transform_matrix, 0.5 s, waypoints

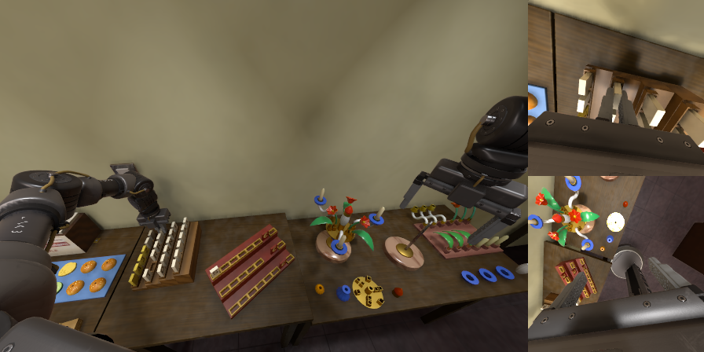R 450 -290 467, 0 0 -100, -59 -80 0, 110. L 495 581 76, 0 0 -100, 36 -93 0, 11. Camera 134 19 774, 76 17 -62, 22 -97 0
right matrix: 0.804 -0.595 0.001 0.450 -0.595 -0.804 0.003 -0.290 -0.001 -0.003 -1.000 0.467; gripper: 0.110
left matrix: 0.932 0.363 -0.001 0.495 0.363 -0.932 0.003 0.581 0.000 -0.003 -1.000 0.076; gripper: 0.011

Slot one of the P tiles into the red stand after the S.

left matrix: 0.932 0.363 -0.001 0.495 0.363 -0.932 0.003 0.581 0.000 -0.003 -1.000 0.103; gripper: 0.000
